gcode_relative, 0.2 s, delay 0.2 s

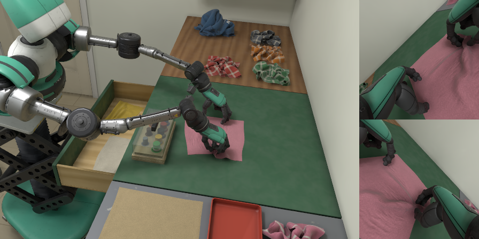R 768 -122 854, 0 0 -100, 97 24 0, 11, tips 17 42 119, 22 69 124, 6 66 122, -10 42 58, -21 41 52. L 763 69 855, 1 0 -100, -99 17 -1, 63, tips 15 -8 124, 24 -82 125, 6 -90 125, -10 -40 66, -21 -39 60. Base. Camera 734 -998 1643, -8 79 -60, 99 14 5

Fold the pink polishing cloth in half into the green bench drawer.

T1 G91 G1 X0.2 Y0.7 Z0.3 A0.0 B0.0 C0.0 S0.0
T1 M100 (thumb) 0.2 2.5 0.0
T1 M100 (index) -1.0 -2.9 -0.2
T1 M100 (middle) -0.1 -1.9 0.3
T2 G91 G1 X0.0 Y0.0 Z0.0 A0.0 B0.0 C0.0 S49.9
T2 M100 (thumb) 0.0 -1.0 0.0
T2 M100 (index) 0.1 2.8 0.0
T2 M100 (middle) 0.1 1.9 0.0
